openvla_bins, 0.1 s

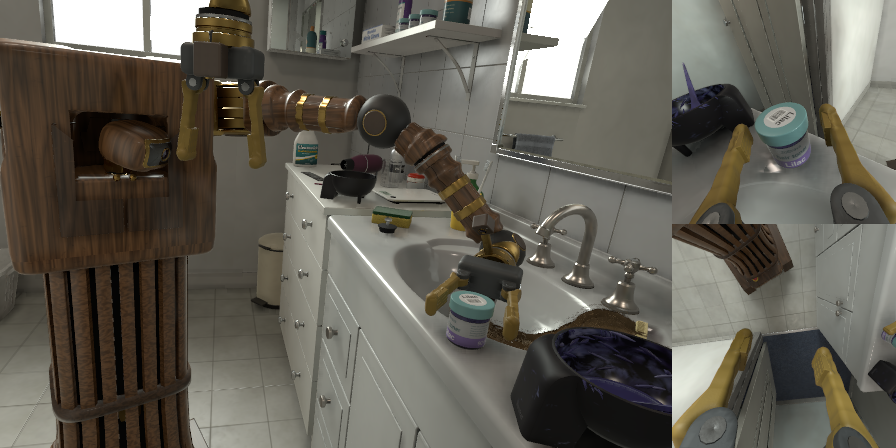R -141 -89 536, -9 96 27, 98 13 -13, 76. L 173 114 557, -50 33 -80, -87 -21 45, 84. Camera 285, 9 -96 -27

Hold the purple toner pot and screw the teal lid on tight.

128 128 128 128 128 128 193 131 111 126 128 128 128 213
